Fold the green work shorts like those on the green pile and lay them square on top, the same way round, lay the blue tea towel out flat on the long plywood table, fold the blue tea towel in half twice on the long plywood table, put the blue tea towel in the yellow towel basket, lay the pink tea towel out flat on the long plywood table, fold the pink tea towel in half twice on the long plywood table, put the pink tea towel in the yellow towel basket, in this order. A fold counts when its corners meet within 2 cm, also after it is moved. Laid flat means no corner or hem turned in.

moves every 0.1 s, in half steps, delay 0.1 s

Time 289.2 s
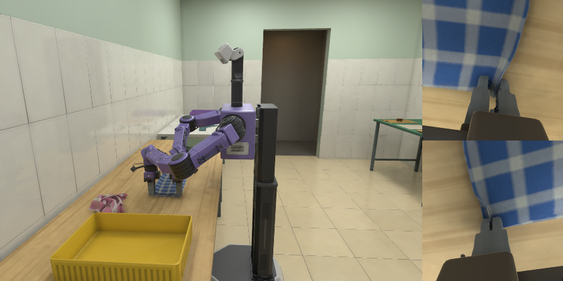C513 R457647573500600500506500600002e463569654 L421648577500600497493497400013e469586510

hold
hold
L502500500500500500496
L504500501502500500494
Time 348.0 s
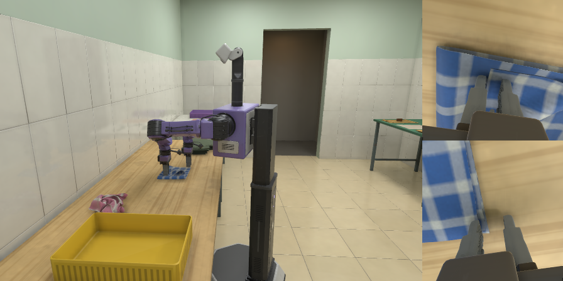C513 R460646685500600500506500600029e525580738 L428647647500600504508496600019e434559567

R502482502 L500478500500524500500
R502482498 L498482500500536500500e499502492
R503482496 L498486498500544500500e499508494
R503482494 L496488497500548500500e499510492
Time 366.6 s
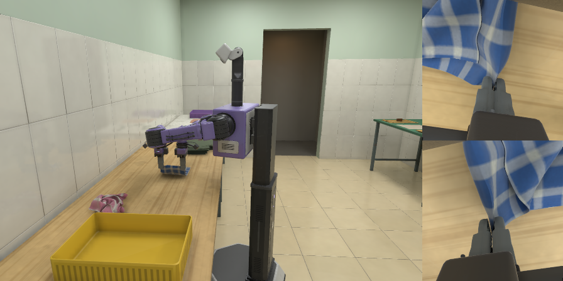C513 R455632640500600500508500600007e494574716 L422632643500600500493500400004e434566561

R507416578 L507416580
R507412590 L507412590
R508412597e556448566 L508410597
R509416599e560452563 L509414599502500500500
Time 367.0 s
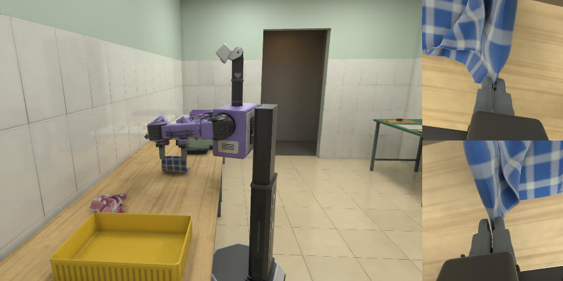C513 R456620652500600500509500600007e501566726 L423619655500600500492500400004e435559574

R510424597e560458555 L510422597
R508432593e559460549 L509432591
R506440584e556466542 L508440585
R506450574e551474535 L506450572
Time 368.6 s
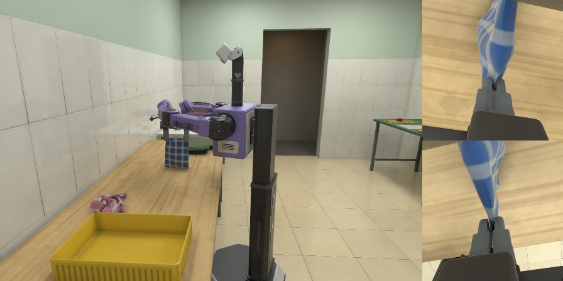C513 R459601678500600500508500600007e516557738 L425601680500600500492500400004e446551599

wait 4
R500502498 L500500498
R501502496 L499502496
R500506490 L499506492500502500500
R499510484500502500500 L498510487
R496518475 L495518479
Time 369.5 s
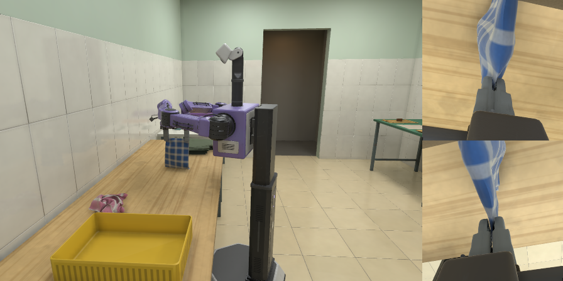C513 R459602677500600500509500600007e516557738 L425601680500600500491500400004e445551598

R493524468500504500500 L495524473500504500500
R493530460e471520481 L494532464
R492536454500504500500 L493538460498506500500e477526456
R493544446500506502500 L492546454498506500500e476530449
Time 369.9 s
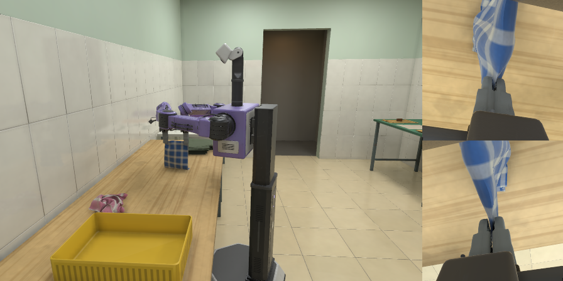C513 R458605672500600500510500599007e513558736 L424605676500600500490500401004e443553594

R490552439500506502500 L491552448498506500500
R491560434500508502500 L492558442500506500500
R489562431 L490562437500506500500
R488564429500506500500e455538456 L490566437500506500500
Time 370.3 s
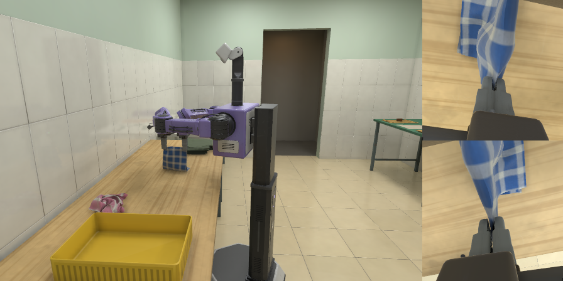C513 R456613663500600500514500599007e507563731 L423613668500600500486500401004e439557586

R490568429 L489568435
R490570429498504500500 L491570436498506500500
R489570431498504502500 L491570436e490540437
R489570433498504502500 L490572437
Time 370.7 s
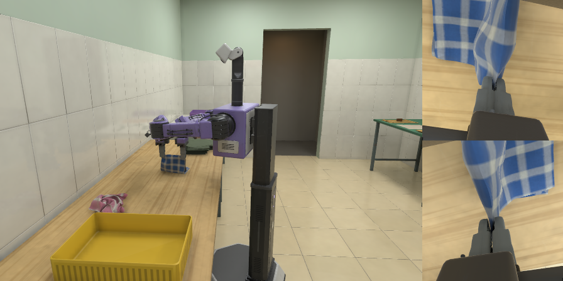C513 R454625651500600500516500599007e498570722 L421625657500600500483500401004e435564574

R491570436500504502500e470546448 L490572439500504500500
R490570439e474546449 L490570441
R491568444e478546450 L491568446
R492560450e483540455 L492560452
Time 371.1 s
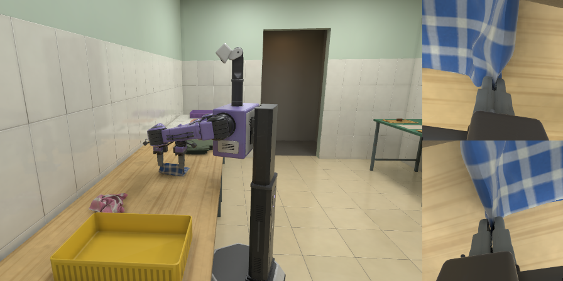C513 R453635642500600500518500598007e494575716 L419635648500600500482500402004e435568568

R495552459 L495550461
R495538471 L497538471
R497526481 L497526479
R498514489500502500500
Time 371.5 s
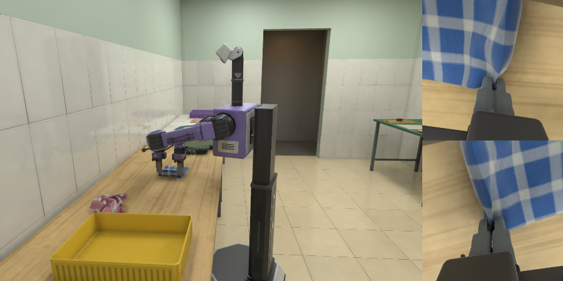C513 R452643636500600500518500598007e492580710 L418643642500600500482500402004e435572562

hold
L500502498
hold
hold
R500504500 L500504500
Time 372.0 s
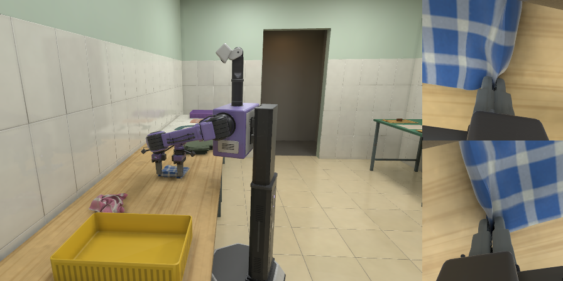C513 R451644635500600500519500598007e491581708 L418644641500600500482500402004e435573561

R500506498 L500508498
R500510498 L500510498
R501510496500500500507 L498510498500500500510
R499508494 L499508494
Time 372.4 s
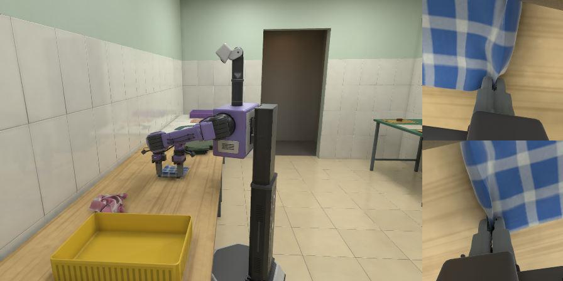C513 R451645635500600500519500598007e491581708 L418645641500600500482500402004e435573561

R499506492500500500516 L497504491500500500519
R497504491 L498502489
R498502489 L498500489
hold
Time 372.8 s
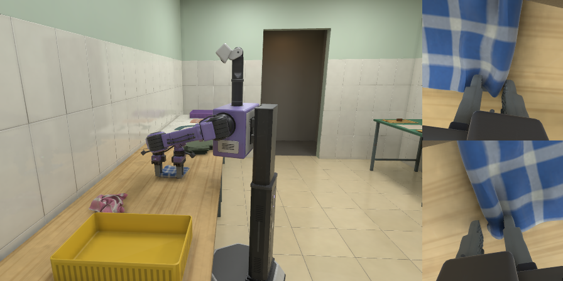C513 R451646634500600500519500598029e491582707 L418646640500600500482500402028e435574560

R501498496 L499498496
R500490498e502502502 L500490498
R500478500 L500478500
R500464500 L500462500e497488493
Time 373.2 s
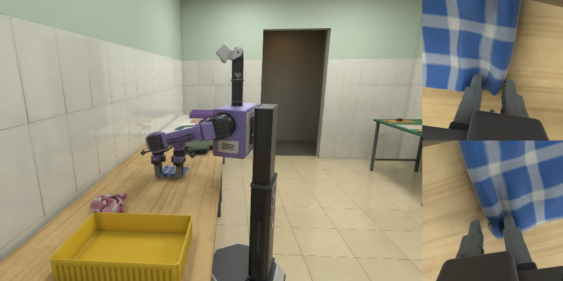C513 R451645633500600500519500598029e491582706 L418645639500600500482500402028e435573559

R500454500 L500452500
R500452500 L502452500
R500458500 L500458500
R500472500 L500472500
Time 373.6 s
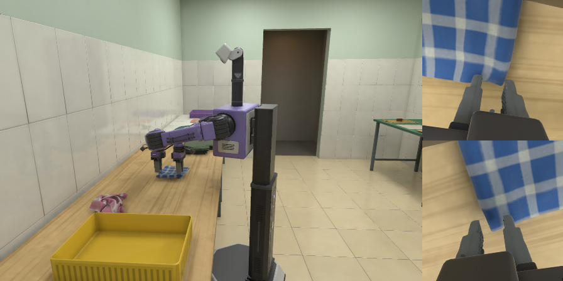C513 R451639633500600500519500598029e490579707 L418638639500600500482500402028e435571558

hold
hold
L500498500
hold
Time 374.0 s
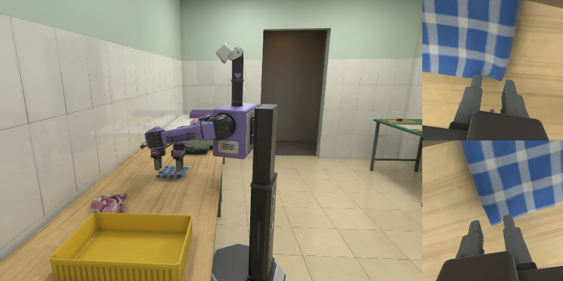C513 R451636633500600500519500598029e489576707 L418636639500600500482500402028e434569558

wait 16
R500502498506498499500 L501504496506500499500
R501506496514498498503e486496475 L501508492514498498504
R501512494527496497500 L502514486529496495500
R501518494539494495500 L503520482539494495500
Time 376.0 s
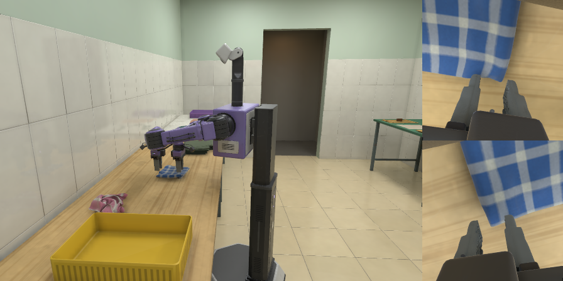C513 R451637633501600506518494598032e487575704 L418637638501600506482506402032e435570554

R501522496548492492500 L503524482548492492500e527544403
R500524500548492492500 L502524488550492492500e532546408
R500526502538494494500 L501526494538494494500
R500528502521496497503 L500528498523496498503
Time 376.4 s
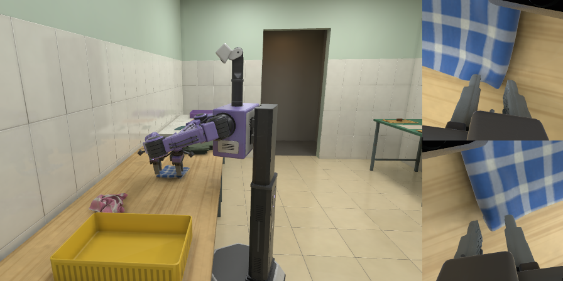C513 R451640632504596528513472595032e482572694 L418640636504596528487528405032e438575543

R500530502e499518480 L500532500
R500530502e503524492 L500532502
R502528500e505524497 L500528500
R500522500500500500494 L500522500500500500494
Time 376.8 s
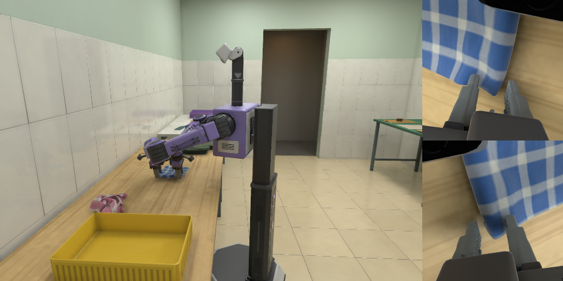C513 R451645632504594533512466593035e481573689 L418645636504594534488534407035e440579538

R502514500 L502514502
R501508504500500500495 L501508504500500500495
R501504506 L501504506
R501504508500500500495 L501504508500500500494
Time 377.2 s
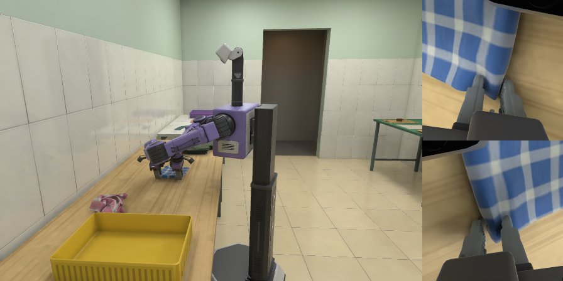C513 R451647632505594534512466593024e482575688 L418647637504594534488535407024e440580539

R501504508 L501502508
R501504508500500500494 L501502508500500500495
R501504508 L501502508
R501504508 L501502506
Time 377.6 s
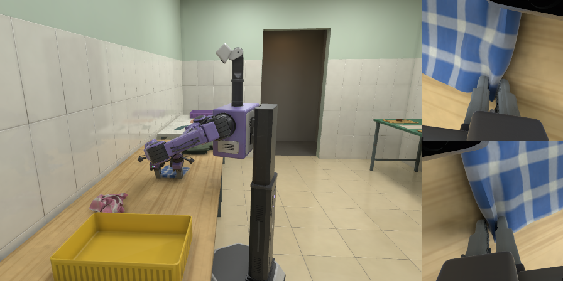C513 R451647634504594534512466593013e482575689 L418648638504594534488535407013e440580540

L501502504
hold
hold
hold
R501502504500500500495 L499502504498500500495
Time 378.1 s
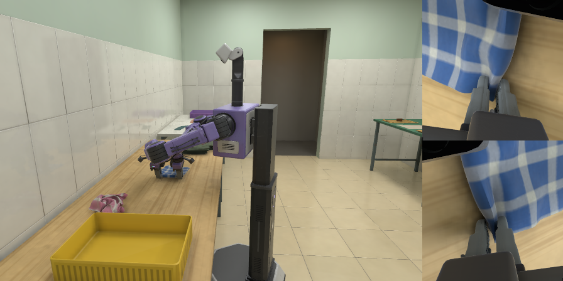C513 R451648634504594534512466593013e482575690 L419648638504594534488535407013e440580541

R501502508500500500493 L501502508498500500493
R500502510500500500495 L500504510498500500495
R500508510
hold
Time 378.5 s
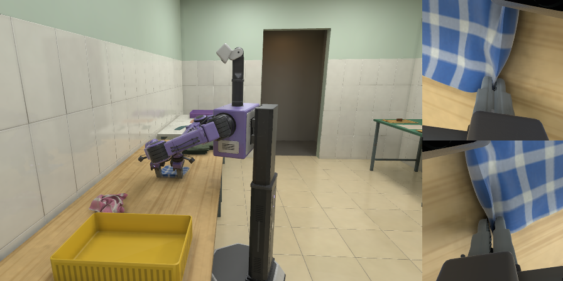C513 R451647635504594534512466593008e482574691 L419648639504594534488534407004e439580542

L499506504
hold
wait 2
R501500508498500500500 L499500504498500500500
R500492512494500499500 L501490508494500501500
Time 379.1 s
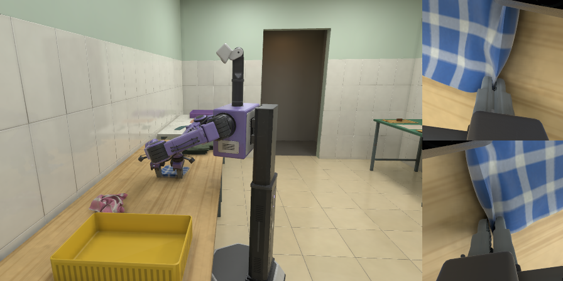C513 R451647635504594534512466593008e482574691 L419648640504594534488534407004e439580542

R501474518488500500500e513496545 L501472516487500502500
R502456527480500501500e519490564 L502450525481500503500e482472546
R502430535471500503500e530484588 L504426535473500503500e478456569
R503412543467500504500e541476604 L503408543467498502500e477442589
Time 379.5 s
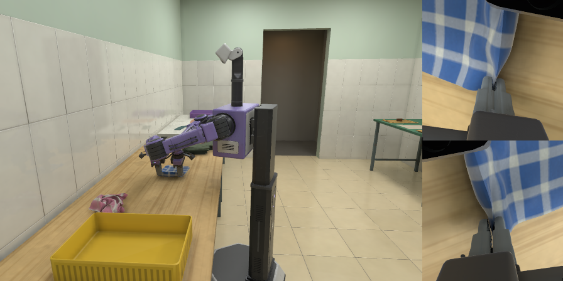C513 R452642639503597525512474596007e485573700 L419642643503597526487526404004e437577548

R503400553469498503500e547468603 L503398553469496503500e477430600
R501396565473496502500e548462598 L502396561473494503500e486430603
R498398571480494501500e550460588 L499396567479494503500e495432603
R496398572482492501500e552462578 L497398566481492503500e503434604
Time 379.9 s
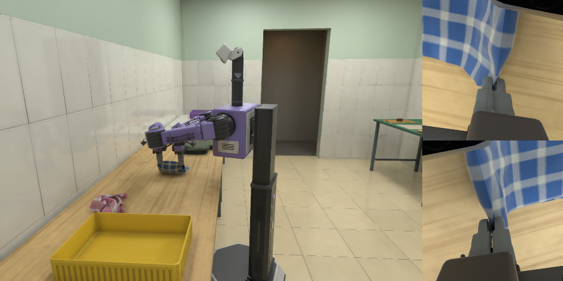C513 R452628647502599511511488599007e490569712 L419628650502599512489512401004e434569559

R492400570484490501500e549462567 L492398559484492501500e510438595
R489400563486490502500e543462554 L490400549484490501500
R483402554490486500500e534458540 L482400533487486502500
R476400545492480501500e517454521 L475400518492480501500
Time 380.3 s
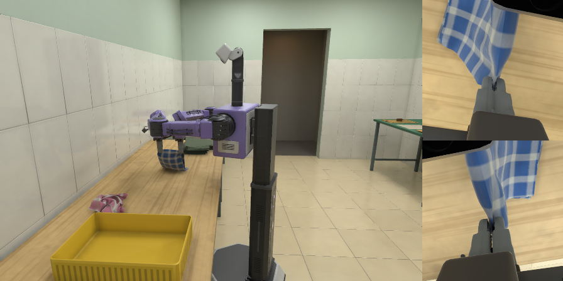C513 R450610658500600502505498600007e499562725 L418610660501600502495502400004e436557577

R465398537496476499500 L462398506496476501500
R456396533498472500500e493452493 L456398498498472500500
R447396527500470500500e483452481 L450396496500472500500
R445400527500470500500e480456476 L449398491500470500500
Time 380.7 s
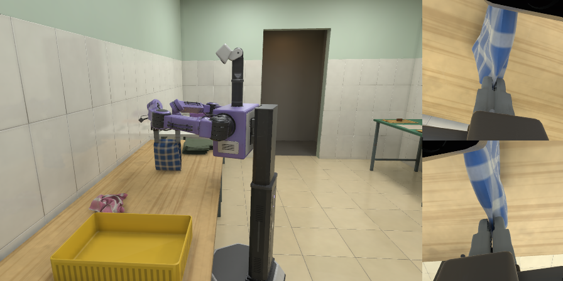C513 R445597663500600500493500600007e500556726 L412597661500600500507500400004e437550581

R443404525500468500500e478454472 L451404490500468500500
R446410521500468500500e479458470 L453408488500466500500
R446414519500466500500e477458466 L458414485500466500500
R448418518500464500500e478460464 L460418483500466502500
